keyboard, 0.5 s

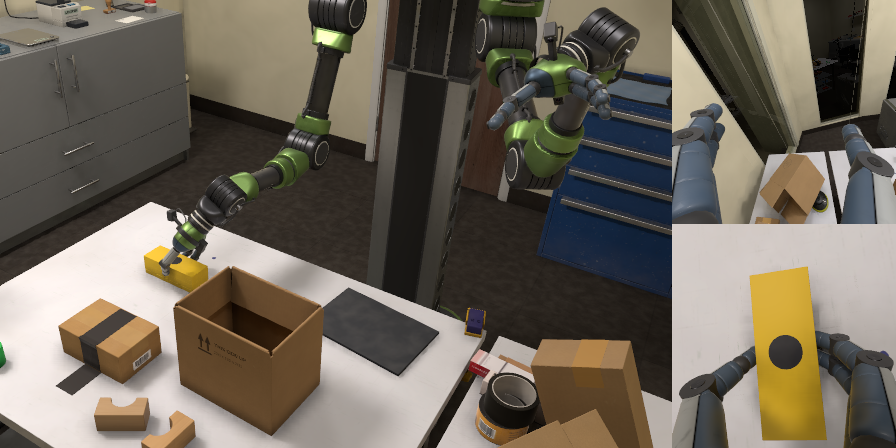R -346 940 1315, -41 89 18, 53 7 85, 52, tips 0 -31 144, 12 37 146, -12 38 146. L 316 322 858, -32 16 -93, -86 37 36, 126, tips 0 75 145, 12 -74 147, -12 -74 147. Camera 1719, 3 52 85, 100 -5 0

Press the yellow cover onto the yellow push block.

R> d1 r34 w3 z4 thumb 0 -34 11 index 0 32 8 middle 0 33 8
